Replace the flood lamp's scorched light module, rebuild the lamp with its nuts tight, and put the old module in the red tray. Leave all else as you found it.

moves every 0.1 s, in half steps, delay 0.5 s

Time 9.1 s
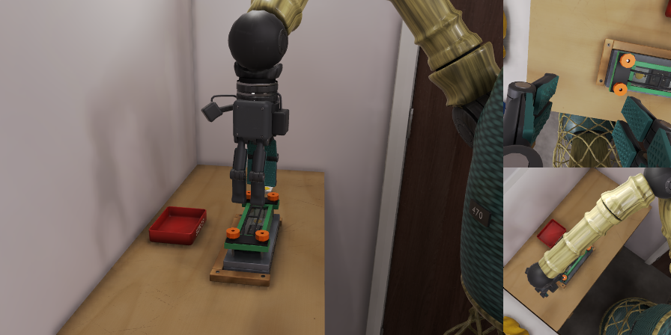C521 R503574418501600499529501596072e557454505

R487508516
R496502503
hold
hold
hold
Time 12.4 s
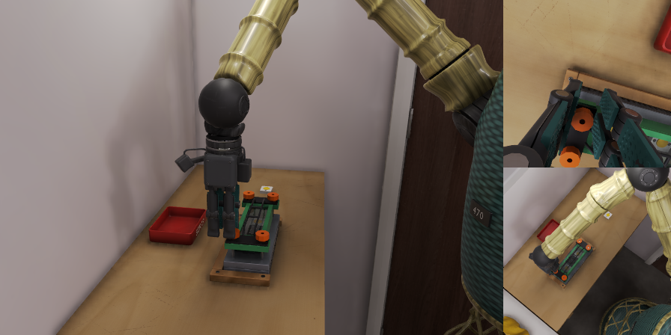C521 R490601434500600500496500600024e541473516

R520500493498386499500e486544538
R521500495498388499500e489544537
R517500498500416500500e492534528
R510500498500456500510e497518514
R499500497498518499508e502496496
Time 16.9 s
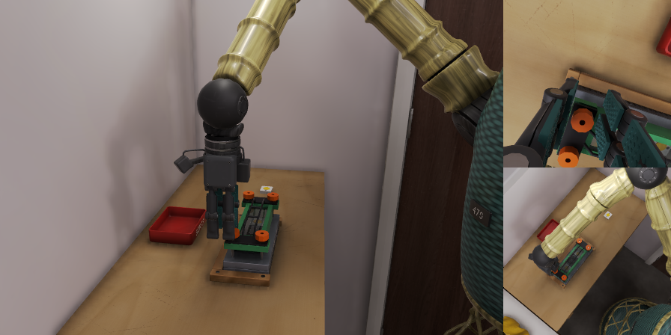C521 R490601435500600499530501595033e545467512

R509502480500380500497e471556541
R512502482500380500497e475554539
R517502486499380502500e480550537
R517502489499384502500e484548534
R520502493500386500500e486548535
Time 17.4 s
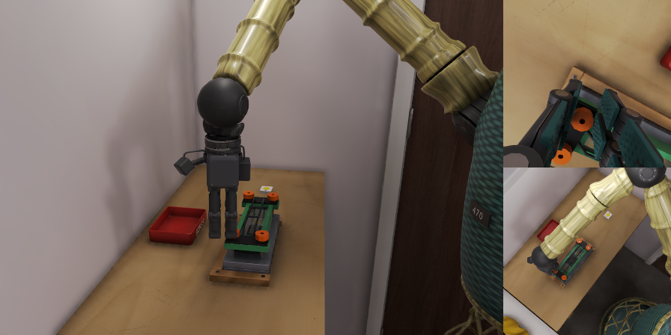C521 R490600433500600500485500599025e541474518

R520502497500388500500e488544535
R516502500498416499500e493532526
R510502498498452499500e496520516
R505502498499480497500e498512508
hold
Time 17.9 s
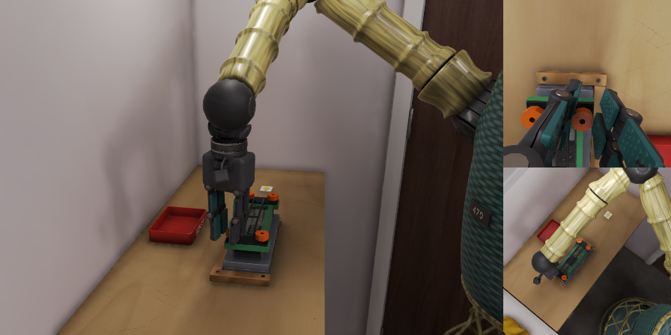C521 R494600429499600500402499521025e535489529

R502502496500498500500
hold
R501500498498504499507
R495500497498538499500e500492496
R488500498498582499500
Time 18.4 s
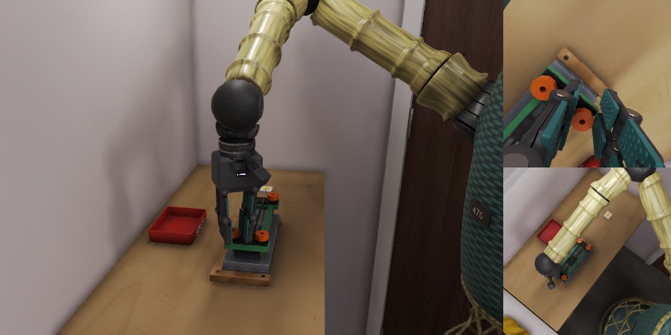C521 R496600429500600500405500469025e534493532

R482500499498608499500e510464473
R481498501498612499500e512464473
R483498507498612499500e515460472
R484498512498614499500e518456471
R488500514500616500500e521454468
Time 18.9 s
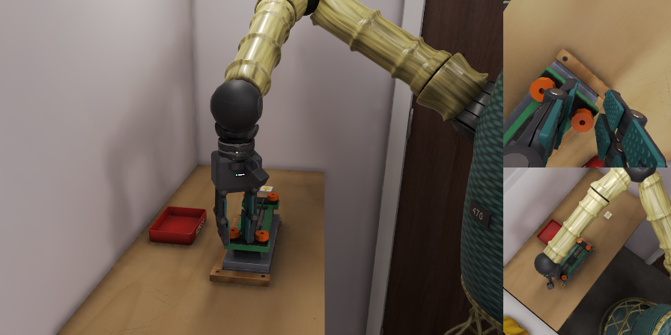C521 R496601429500600500402500480032e534492532

R491500516500618500500e523450465
R495500518500618500500e528448461
R499498518498620499500e531444455
R503498515498598499500e528454461
R502498510500558500500e516470475
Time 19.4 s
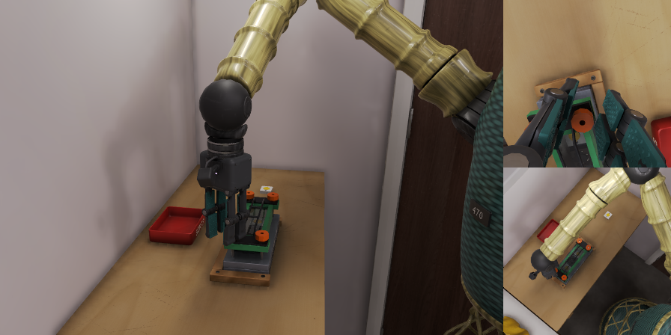C521 R491601431500600499432501573032e537482524

R500500500500500500491e498502499
R498500490502434501500e480532528
R500500484502394501500e470552543
R502500479502382501500e467558544
R507500479500380500500e472556539
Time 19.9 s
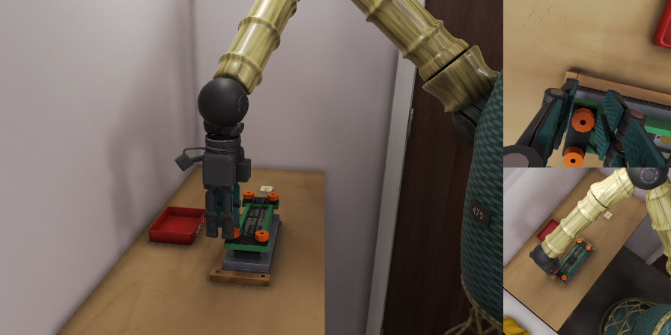C521 R490601435500600499534501594032e545467513

R510500481500382500500e476552537
R513500484500384500500e478550536
R517500486500384500500e481548535
R519500490500386500500e486546535
R521500495500386500500e488544535
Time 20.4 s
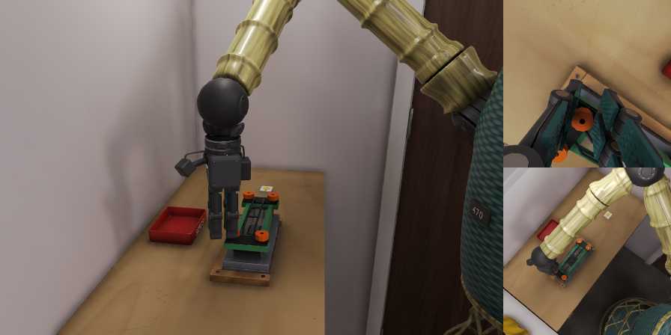C521 R491600432500600500464500593024e539479522

R519500499498398499500e492538532
R512500499498432499500e495528522
R505500498498480499508
R495500497499544497500
R486500497499592497500e504470475
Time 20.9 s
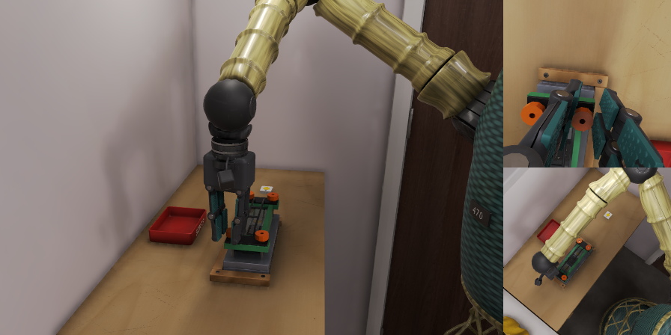C521 R494600429499600501401499513024e534490530

R482500499498610499500e508466472
R482500504498614499500e512462473
R484498509500614500500e517458473
R487498511500614500500e519456469
R490500515500614500500e521452468
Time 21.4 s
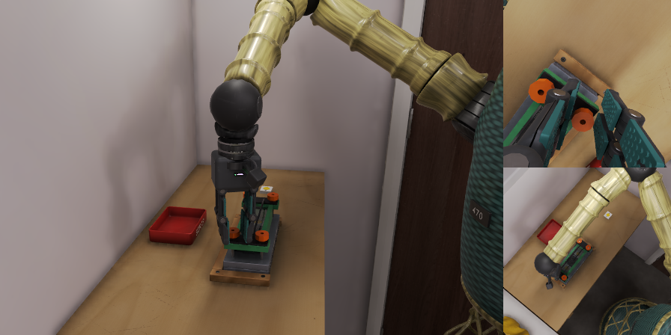C521 R496600429500600500401500487033e534492531

R491500518498618499500e525450466
R497498519498620499500e530446461
R501498519500614500500e530446457
R502498513500582500500e522460467
R502500505500538500490
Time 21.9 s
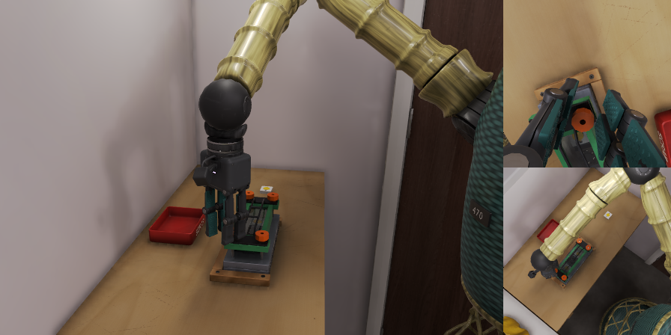C521 R491601431500600499439500579032e537481524

R498500495500472500500
R499500486502414501500e477542535
R500498479502386501500e469556545
R504500480500380500500e469558545
R508500481500382500500e474554540
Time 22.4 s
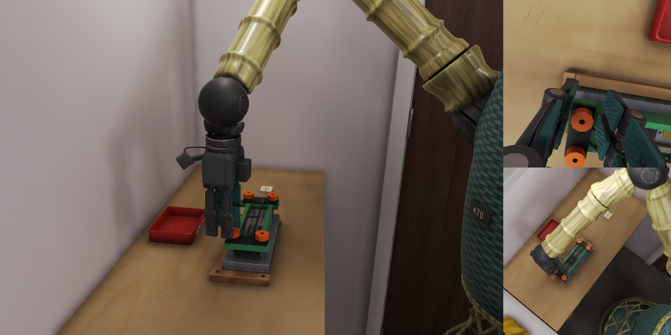C521 R490600435500600499534501594032e544468514

R511498483500384500500e477550535
R515498485500386500500e481548535
R517498489499386502500e484546534
R520498493500386500500e487544534
R521498495500386500500e489542533
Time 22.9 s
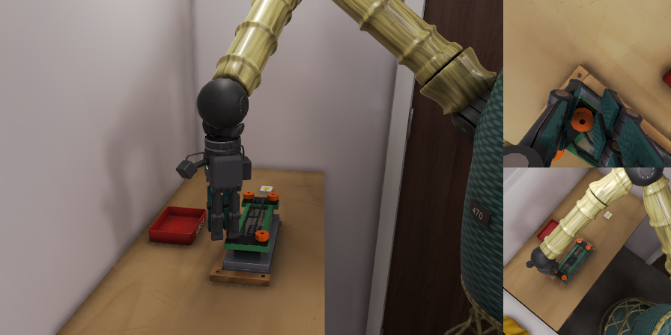C521 R491600432500600500465500594025e539478521

R517498498498410499500e494534528
R510498498498448499507e496520516
R501500498498506499500
R490500497501566498500e503480481
R482500499499604497500e508468472
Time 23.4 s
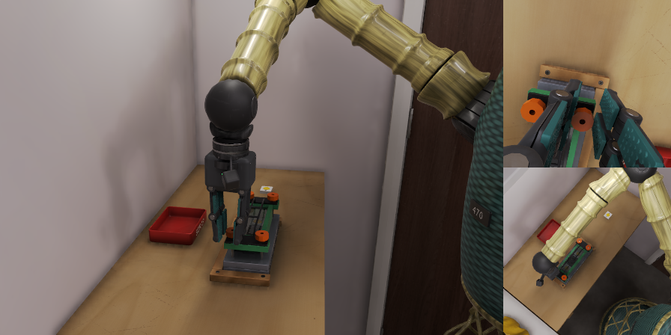C521 R494600429499600500401499515025e534489529

R480500503498614499500e511462472
R483498507498614499500e513458471
R485498510500614500500e516458470
R489500512500616500500e521456470
R490500515498618499500e524452468
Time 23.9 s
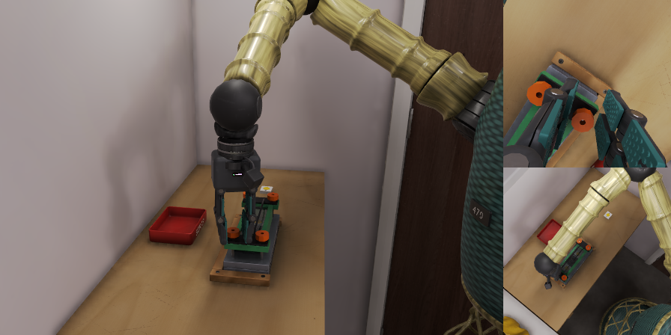C521 R495600429500600500400500503032e534490530

R492498519498618499500e526448464
R499498520500618500500e528446461
R502498517500604500500e528450461
R503498511500566500500e520468472
R502500501500514500491
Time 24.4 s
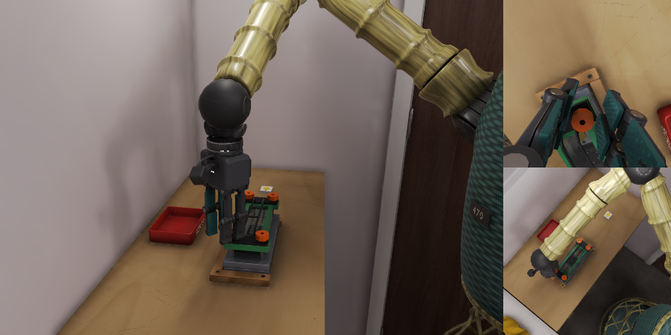C521 R491601432500600499456501590032e539478522

R498502490500446500500
R498500483502400501500e471550541
R500500479502382501500e468560547
R504500480500380500500e471556541
R509500482500382500496e476552537
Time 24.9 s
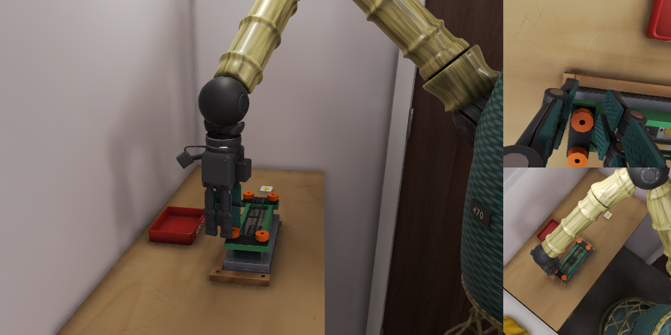C521 R490600436500600499536501593032e544469514

R513500484500386500500e479548534
R517500486500386500500e482546533
R519500490500386500500e485544533
R519500494500386500500e487544534
R520500497500392500500e490540531
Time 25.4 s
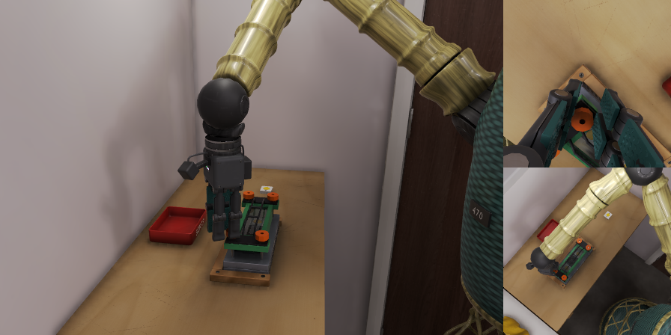C521 R491600432500600500457500590026e538479522

R514500499500424500500e495528522
R508498498498460499500
R505498498
R504500497500496500500
hold
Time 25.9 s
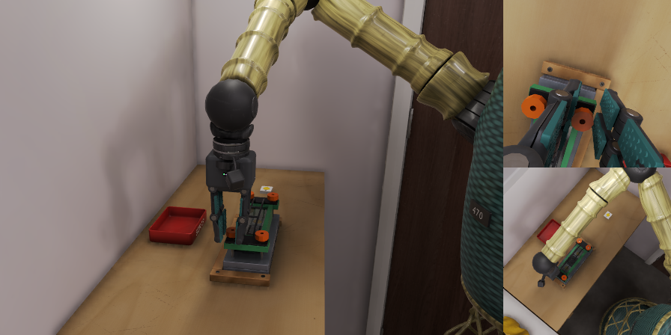C521 R495600429499600500400499496025e534493532

hold
R493500496498548499510
R486500497498594499507e505470478
R482498499498614499500e508466472
R480498503498614499500e512462473
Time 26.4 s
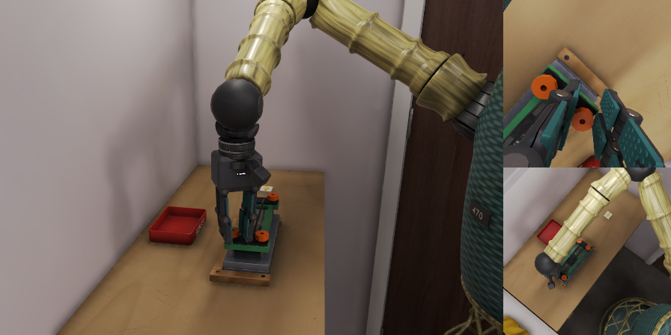C521 R496600429499600500405499469025e533495533

R485500508498612499500e515460472
R487500511498614499500e517458473
R488498514498616499500e521454470
R491498518498618499500e524450468
R497498519500618500500e527448462
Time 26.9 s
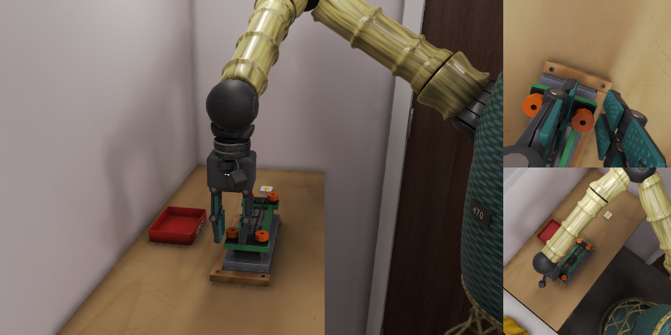C521 R494600429500600500403500523033e534489529

R501500519501618498500e530446457
R501500514500590500500e523458465
R501498507500550500490e515476481
R501498498500486500500
R498500487500424500500e479538532
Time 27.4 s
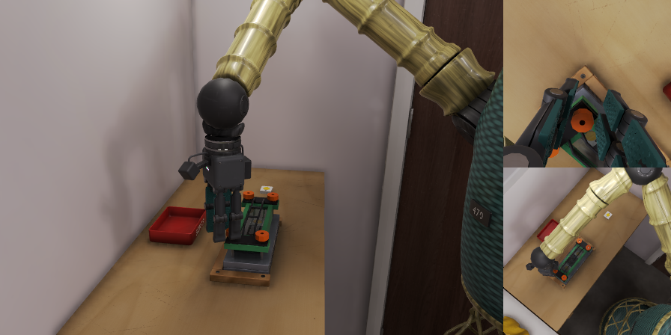C521 R490600432500600499474501596033e539478522

R499500481502388501500e467554544
R504500480502380501500e469556540
R509500480500382500496e473554538
R512500482500384500500e477552535
R515500485500386500500e480548533
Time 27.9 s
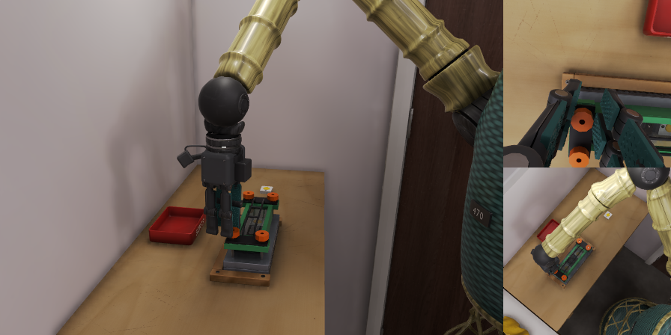C521 R490600435500600499531501595026e544470515

R517500489498386499500e485546533
R518500492498386499500e487544532
R520500497500386500500e487544532
R517500498500404500500e492536528
R512500499500442500500e495522518
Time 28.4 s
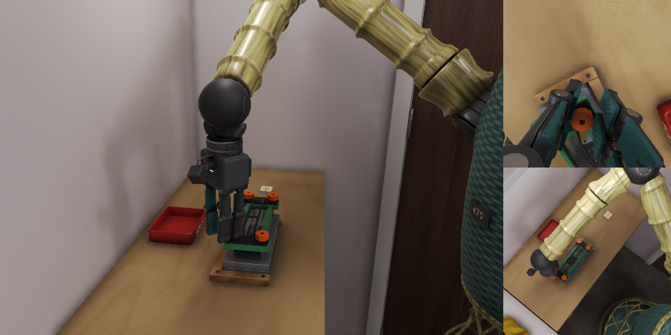C521 R491600431500600500432499573025e537483525

R503500499500492500510e498506504
R492500498499556497507e503484486
R485500499499598497500e507468474
R481498501498614499500e511462472
R482498504498614499500e514460474
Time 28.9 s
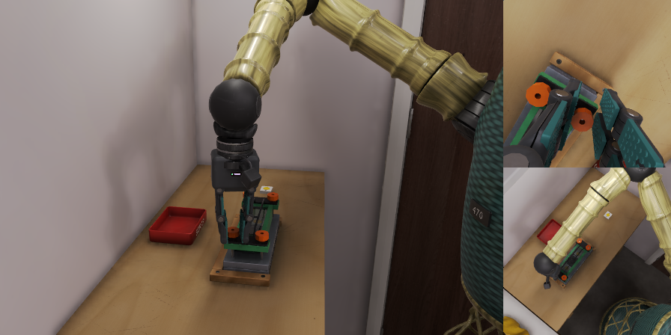C521 R496600429499600500402499481025e534493533

R486500509498614499500e515460472
R486500513500614500500e518456471
R490498515500614500500e521454470
R493498517500614500500e523452469
R497498519498616499500e529448463
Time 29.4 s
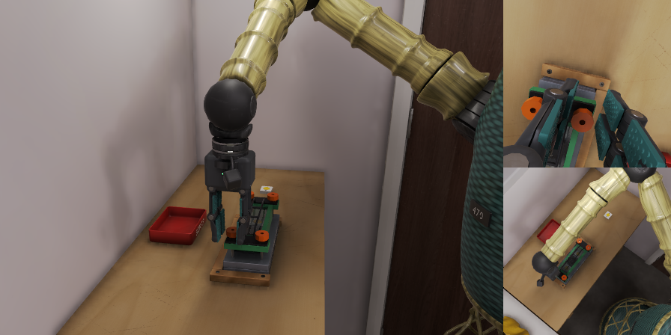C521 R493600429500600499409500541032e535487528

R501500519498610499500e530448461
R502500513500578500500e521464470
R502498505500532500490
R499500493500466500500
R499500486502410501500e476542532
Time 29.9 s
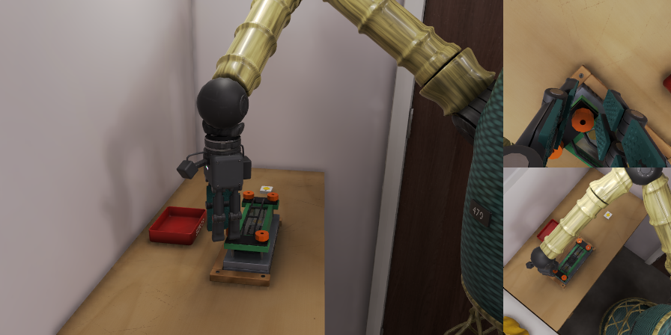C521 R490600433500600499481501598032e540477521

R500502479502384501500e468556539
R504502480502380501500e471556537
R509502480500382500500e475552534
R511502483500386500500e478550533
R515500485499384502500e480546533
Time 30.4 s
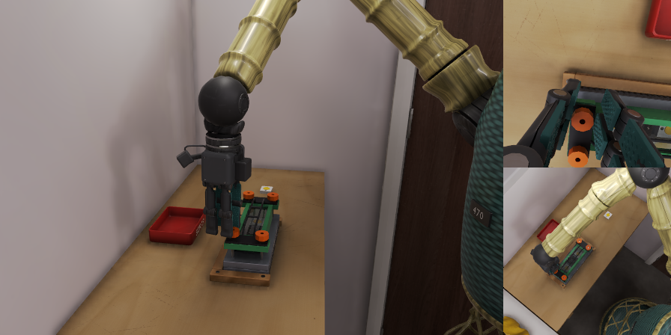C521 R490600435500600499526501596024e543471517

R517500489499384502500e483546532
R520500493500386500500e487544532
R521500495500388500500e490542531
R517500498500412500500e494532524
R510500498498450499508
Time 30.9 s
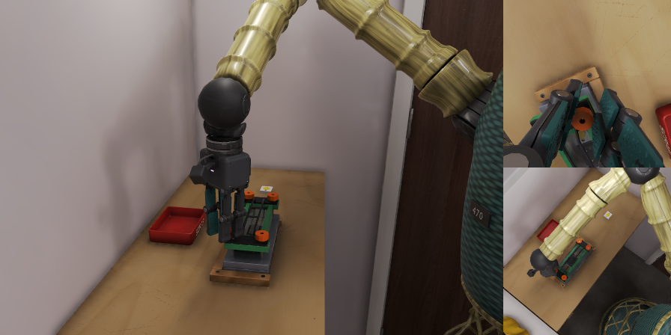C521 R492600431500600500428500570024e536484526

R499500497499512497500
R488500496499572497500e502480483
R483500498498604499500e506470476
R482500504498614499500e511464476
R483498507498614499500e514460474
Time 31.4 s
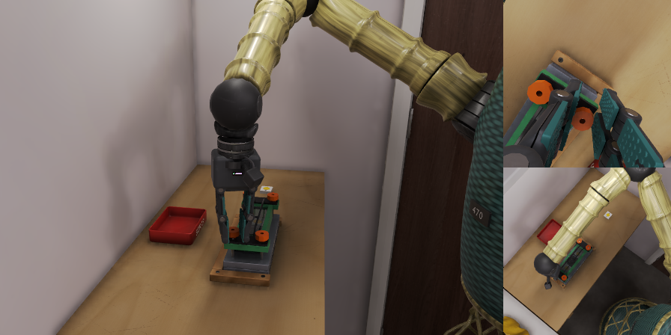C521 R496600429499600500402499478024e533494533

R485500510498614499500e517458473
R488500514500612500500e519456474
R491498516500614500500e522454471
R495498518500616500500e526450469
R499498518498618499500e529446463
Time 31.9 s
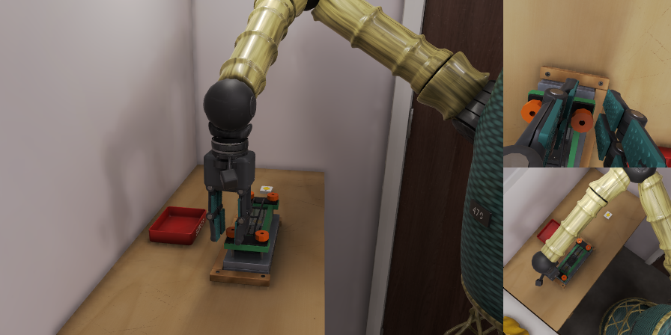C521 R493600429500600500407500537032e534489529

R500498516498602499500e526452464
R502500510500566500500e519468474
R501500503500514500491e504494493
R498500490502446501500e484526521
R498500483502400501500e472548535
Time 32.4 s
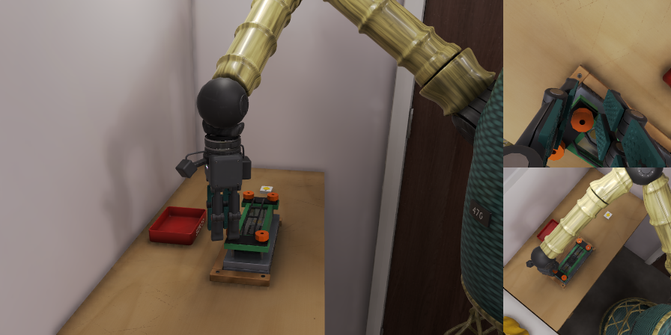C521 R490600433500600500487500599032e540477521

R501500480502386501497e471554537
R506500480500386500500e474552536
R509500482500384500500e476552532
R513500484500384500500e479548532
R517500486500384500500e481546531
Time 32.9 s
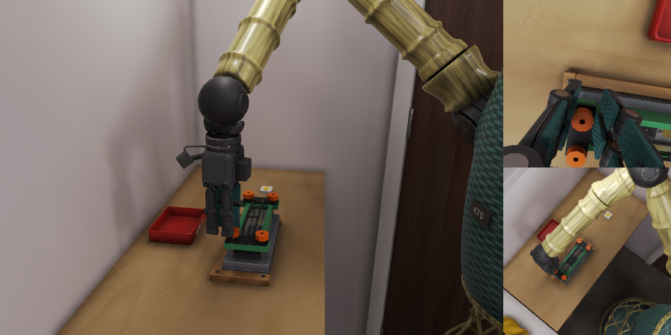C521 R490600435500600500521501598025e542472518

R517500489500386500500e486544531
R519500494500388500500e487544532
R520500497498392499500e491540529
R514500499498422499500e495528522
R510500498498458499500e497518514
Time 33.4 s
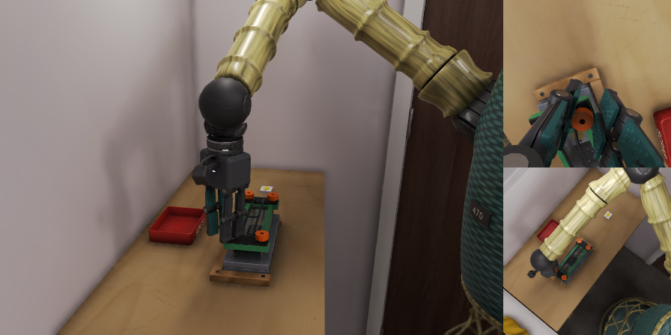C521 R492600430500600500424500566025e536485527

R505500498500482500500e499508506
hold
hold
hold
R493500496498548499507
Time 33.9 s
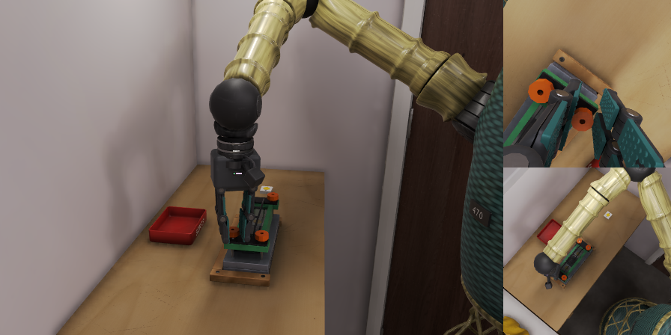C521 R496600429499600500403499476025e533495533

R487500495498596499500e505472478
R483500498498614499500e507468474
R482500504498614499500e511464476
R481498510498614499500e516458475
R486500513498612499500e518458475
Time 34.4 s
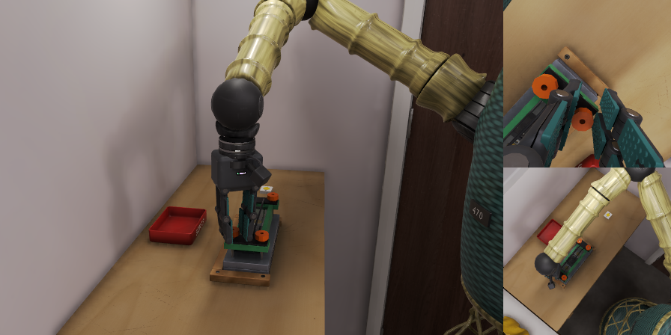C521 R496600429499600500404499472025e533496534

R491498513498612499500e520456475
R491498516498614499500e522452471
R495500518500614500500e524450468
R499500518500616500500e527448462
R501498514500594500500
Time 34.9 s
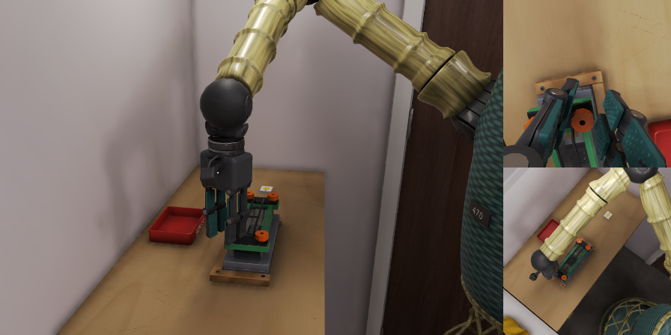C521 R492600430500600499428500569032e535487528

R502498508500554500491
R501500498500492500500
R498500487500428500500e479538530
R499500481500392500500e470556543
R502500479502384501500e470558539
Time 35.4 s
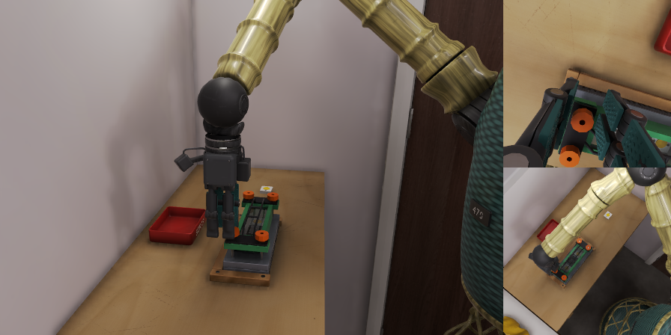C521 R490600435500600499524501597032e542474519

R506500480502384501496e473552533
R510500481500386500500e478550533
R513500484500386500500e479548530
R516500488500386500500e483546532
R519500490500384500500e486544531
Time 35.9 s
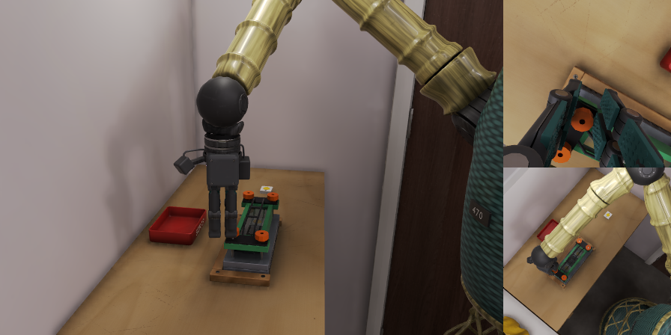C521 R490600433500600500483500599026e540476521

R521500495500386500500e490542531
R520500497500396500500e492536528
R514500499498434499500
R505500498499482497510
R495500497499544497507
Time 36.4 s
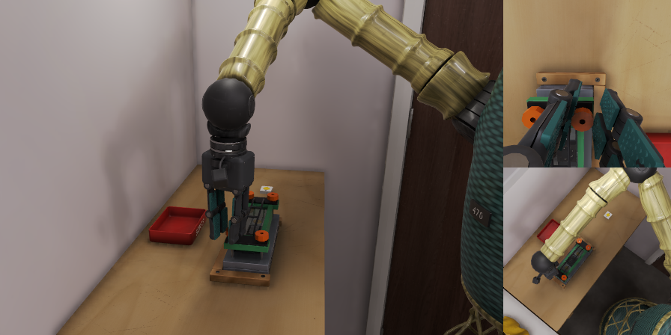C521 R494600429499600500403499523025e534491530

R486500497498592499500e507472479
R481498501498610499500e508468477
R481500506498614499500e511464476
R484498509500614500500e514460474
R487500511500614500500e517460473
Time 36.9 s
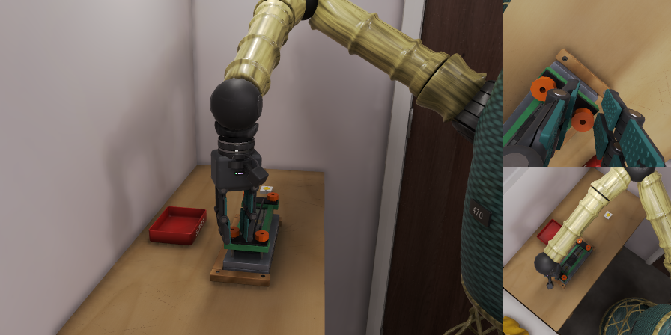C521 R496600429500600500401500486034e533494533

R491498513498612499500e520456475
R493498517498612499500e522452471
R497500519498616499500e526450469
R499500518500616500500e529448463
R501498514500586500500
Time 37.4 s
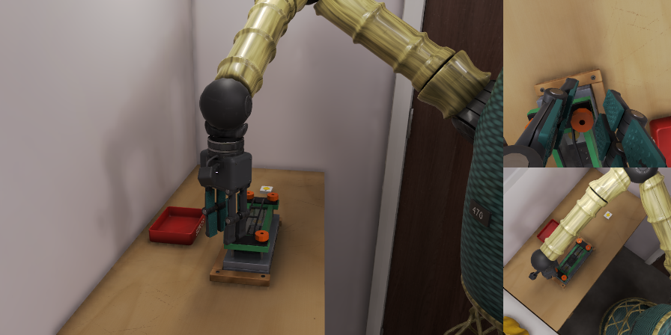C521 R491600431500600499439500579032e536484526

R502498505500544500490
R500500496500478500500
R499500486502418501500e477540531
R499500481502390501500e469556540
R503500481500384500500e471556537
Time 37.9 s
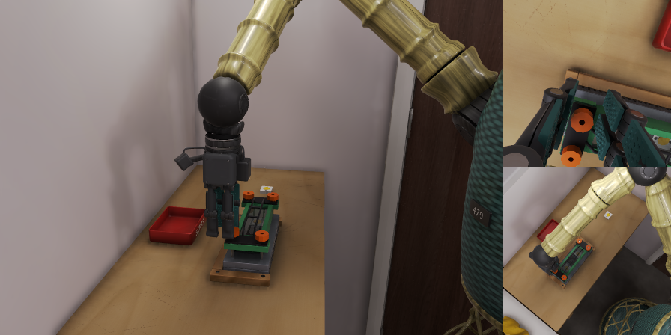C521 R490600435499600499533501594032e543472518

R508500481500384500496e474552531
R512500482500384500500e478550529
R515500485500388500500e480546528
R517500489500386500500e484546530
R518500492500386500500e487544529
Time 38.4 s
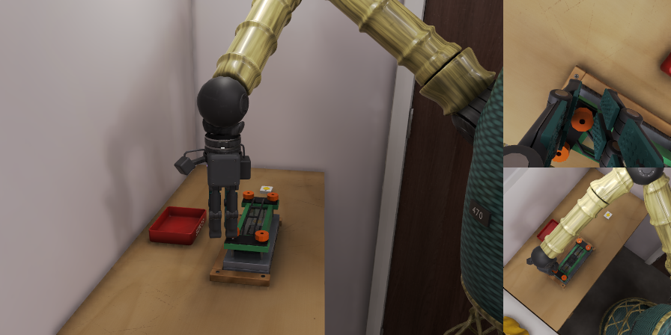C521 R490600432500600500469500595025e538480524

R521500495500386500500e489542528
R517500498500402500500e491534525
R512500499500440500500e495522518
R503500499498494499510
R493500496498556499507
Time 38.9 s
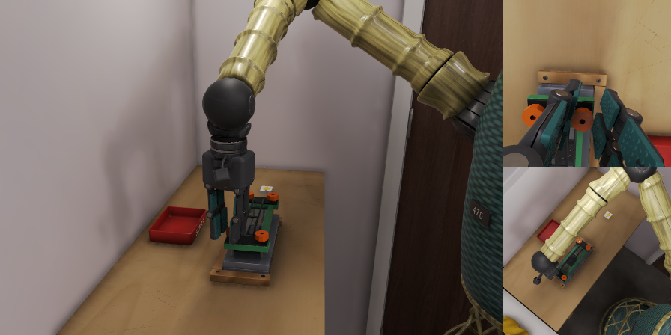C521 R493600429500600500404500529025e534489529

R486500497498598499500e506470476
R481498501498614499500e509466475
R481500506498614499500e513464475
R484500509498614499500e516460475
R487500511498614499500e518458475
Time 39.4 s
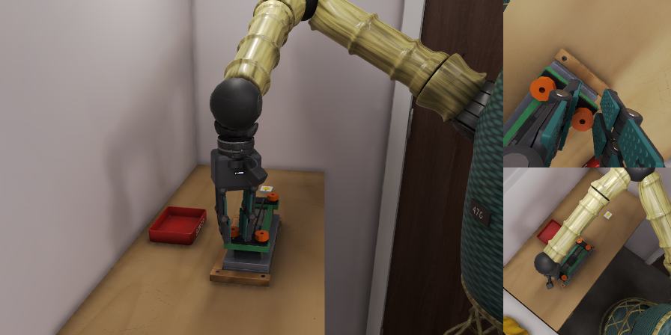C521 R496600429500600499401500490033e533494533

R490498515500614500500e520454475
R495498518501614498500e522452471
R499498520498614499500e526450469
R499498518498610499500e528450465
R502498513500578500500e521464473
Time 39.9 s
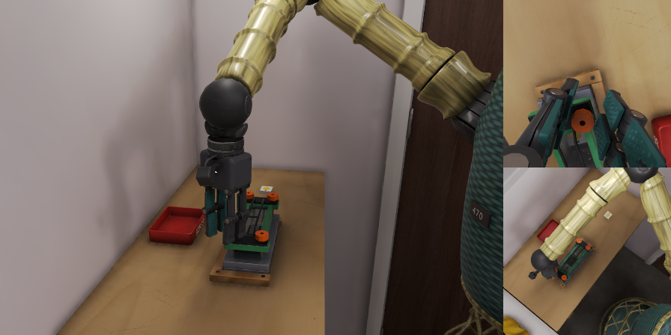C521 R491600430500600499434501575032e536487528

R503500504500534500490
R499500493500466500500
R497500485502410501500e475542530
R499500481502388501500e469554536
R503500481502386501500e473552533
